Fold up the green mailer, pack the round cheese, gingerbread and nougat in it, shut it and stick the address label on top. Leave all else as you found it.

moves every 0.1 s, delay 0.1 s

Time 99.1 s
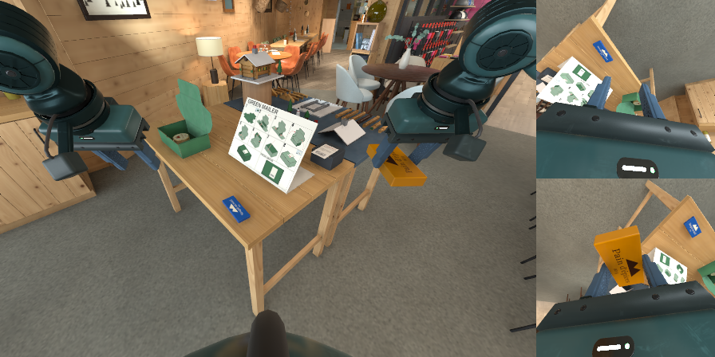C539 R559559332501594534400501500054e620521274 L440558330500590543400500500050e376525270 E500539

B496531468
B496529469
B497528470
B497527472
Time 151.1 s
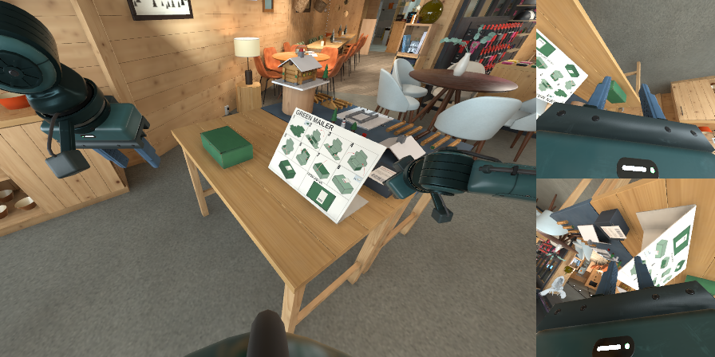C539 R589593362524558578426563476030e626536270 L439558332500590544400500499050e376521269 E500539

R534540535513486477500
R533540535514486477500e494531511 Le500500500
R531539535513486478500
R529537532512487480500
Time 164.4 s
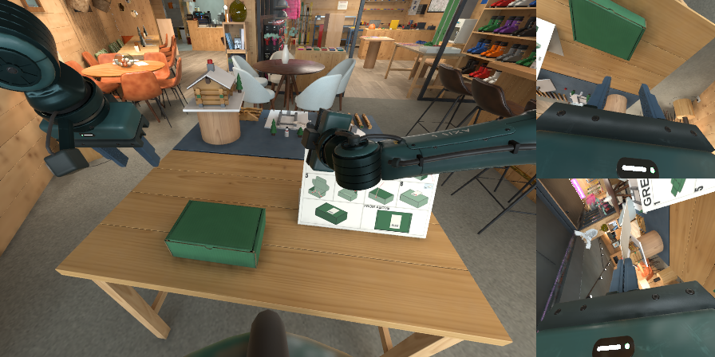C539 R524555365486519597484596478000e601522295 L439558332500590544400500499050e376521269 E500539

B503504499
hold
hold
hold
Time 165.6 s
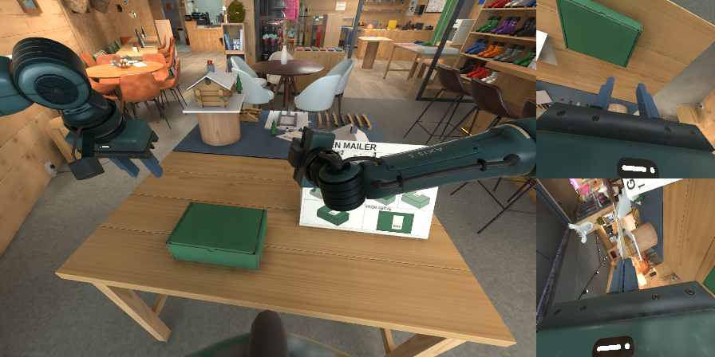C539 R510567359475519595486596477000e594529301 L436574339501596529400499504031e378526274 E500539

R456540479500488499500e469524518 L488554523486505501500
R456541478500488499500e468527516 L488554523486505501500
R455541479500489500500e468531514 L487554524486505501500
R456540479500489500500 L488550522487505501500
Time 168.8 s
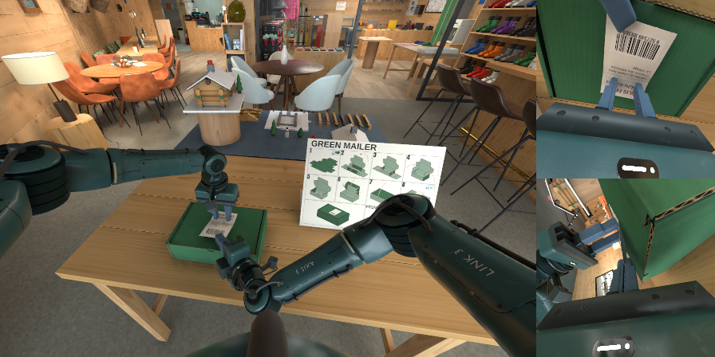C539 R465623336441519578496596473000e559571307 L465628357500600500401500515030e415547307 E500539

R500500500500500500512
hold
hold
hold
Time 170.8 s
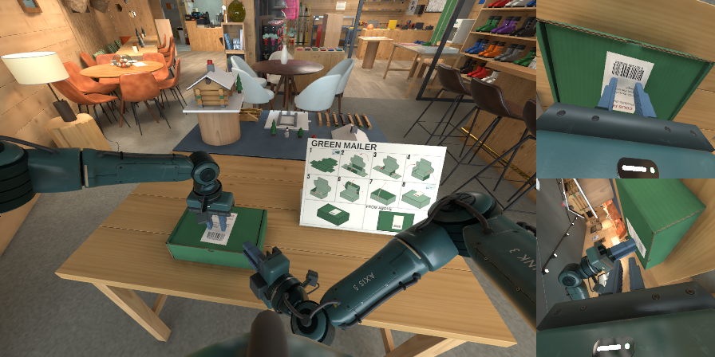C539 R486613322441519578496596474012e580568304 L462626344500600500401500515030e406543303 E500539

L499507495
L499496495
L499491491
L498494484
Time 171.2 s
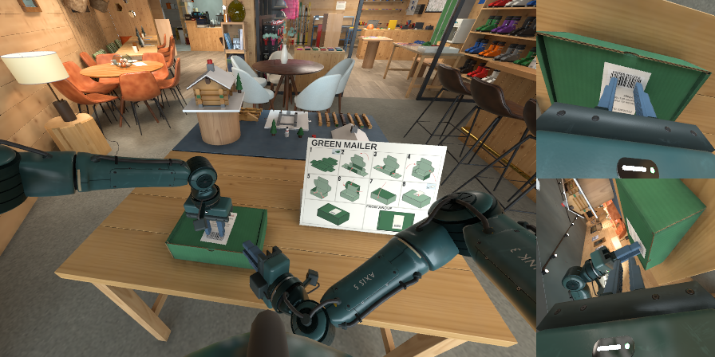C539 R486612322441519578496596474012e580567304 L462626341500600500401500515030e404543302 E500539

L497502483
L498510490
L500512496
L500507499
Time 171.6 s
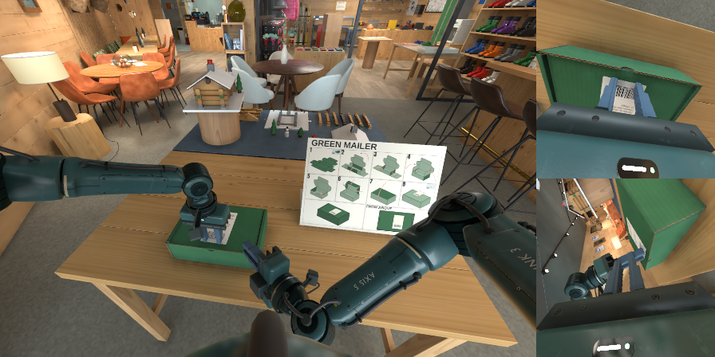C539 R486612322441519578496596474012e580567304 L461628336500600501401500515030e402544300 E500539

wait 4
R500501501
hold
hold
R500500501
hold
R502497501500500500540 L500500499499500500540
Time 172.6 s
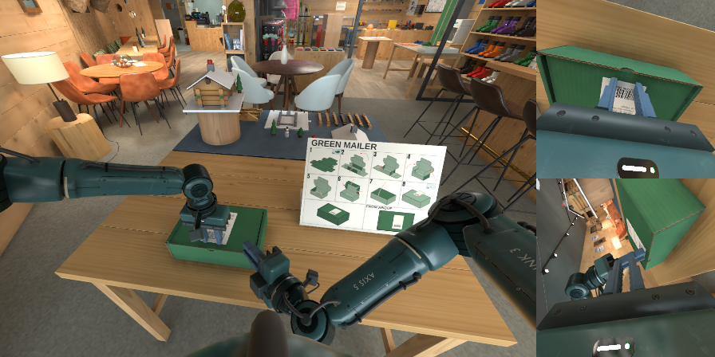C539 R486613322441519578496596474012e580568304 L461628336501600501401500515030e402544300 E500539

R510484499500500500540 L499478499499500500540
R518468497500500500540 L495454500499500500540e492474494
R522460496500500500540 L480451502500500500540e483474487
R521463496500500500540 L462463503500500500538e474483479
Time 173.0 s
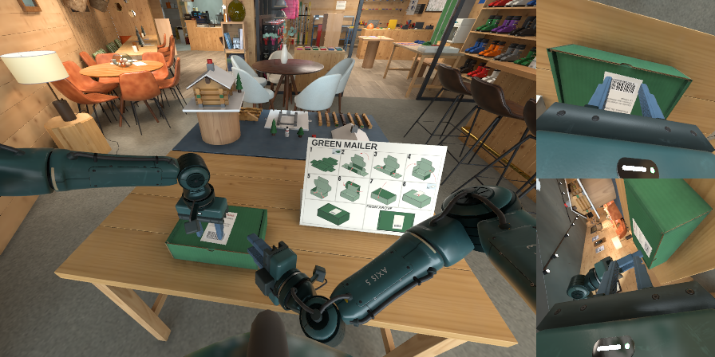C539 R491603321441519578496596474036e588559303 L459616336501600500401500515057e397536297 E500539

R511478498500500499540 L448476505
R503493500500500500540 L443483506
L441485507
L441485507
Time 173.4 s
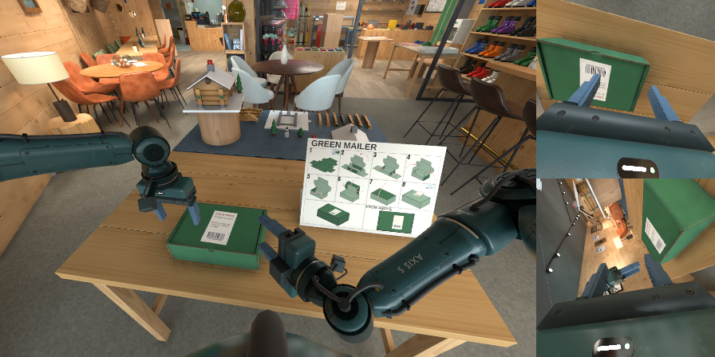C539 R496595320441519578496596473072e593555302 L436606338501600500401501515090e384534284 E500539

L441486506e481498475
L446487505e486495479
L467492503e492497487
L489497502e498501497
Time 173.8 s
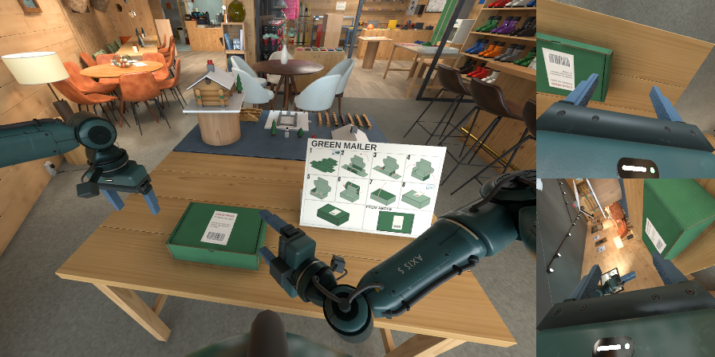C539 R496596320441519578496596474090e593555302 L412599341500600500401500515090e377533275 E500539

hold
L501501500
hold
hold
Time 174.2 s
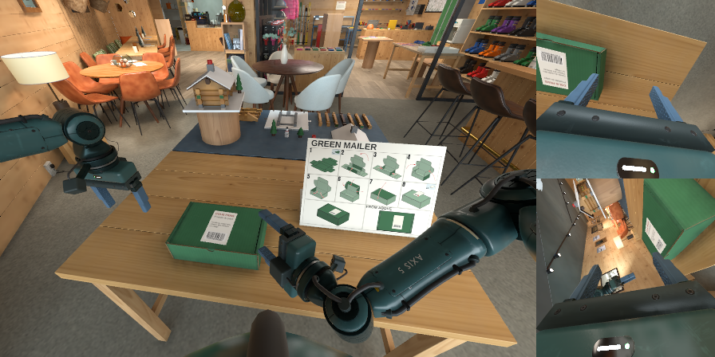C539 R496595320441519578496596474090e593555302 L411599341500600500401500515090e377533275 E500539

hold
hold
hold
hold
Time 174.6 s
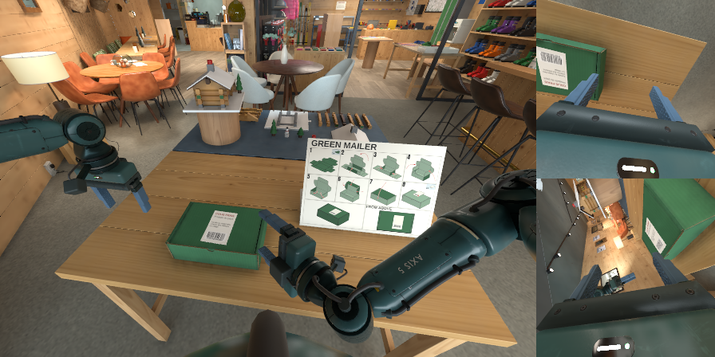C539 R496595320441519578496596474090e593555302 L411599341500600500401500515090e377533275 E500539

hold
hold
hold
hold
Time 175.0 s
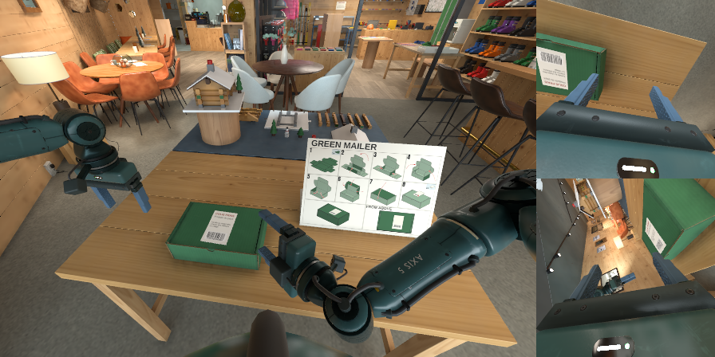C539 R496595320441519578496596474090e593555302 L412599341500600500401500515090e377533275 E500539

done
